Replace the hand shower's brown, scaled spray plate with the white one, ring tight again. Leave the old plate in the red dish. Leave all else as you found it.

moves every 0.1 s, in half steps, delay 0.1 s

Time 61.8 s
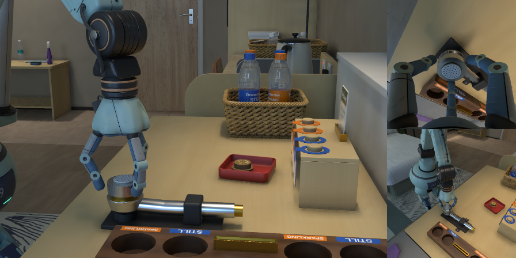C514 R472578452500600500600500508067t500459647i536521646m464521646e418463496

R500500500502390501500
R500500500502392501500
R500500500500392500500
R500500500497388501500
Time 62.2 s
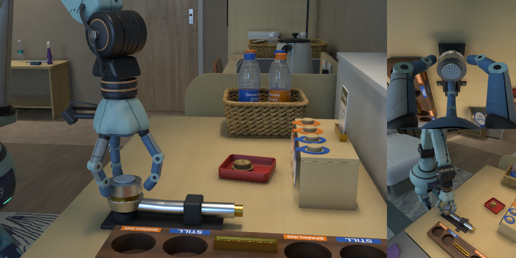C514 R472578452500600500552500585067t500459647i536521646m464521646e418463496

R500500500499390502500
R500500500500392500500
R500500500500390500500
R500500500499398502500
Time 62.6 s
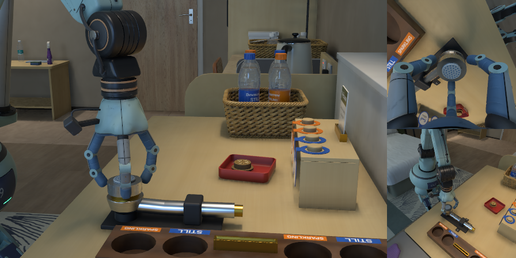C514 R472578452501600500471500596067t500459647i536521646m464521646e418463496

R500500500500438500500
R500500500500478500500
hold
hold
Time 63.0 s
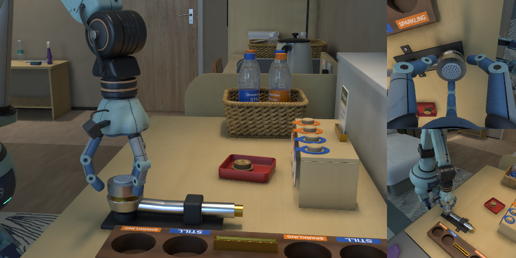C514 R472578452500600500437500578067t500459647i536521646m464521646e418463496

Rt500505500i496498500m504498500
hold
R500500500500502500500t500505500i496498500m504498500
R500500500500504500500t500505500i496498500m504498500
R500500500500510500500t500502500i496498500m504498500
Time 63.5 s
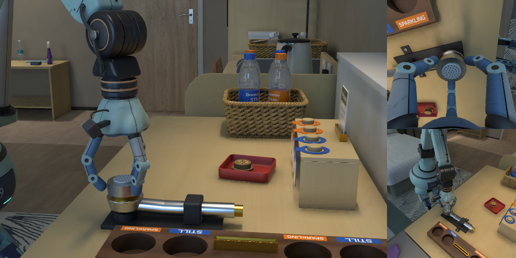C514 R472578452500600500438500578059t500463647i533519646m467519646e418463496

R499500502500522500500t500500499i496498500m504498500
R499500502500556500500t500508498i492495498m509494498
R500502500501592498500t500525491i473484488m527483487
R500502500501606498500t500539481i459476472m541475471
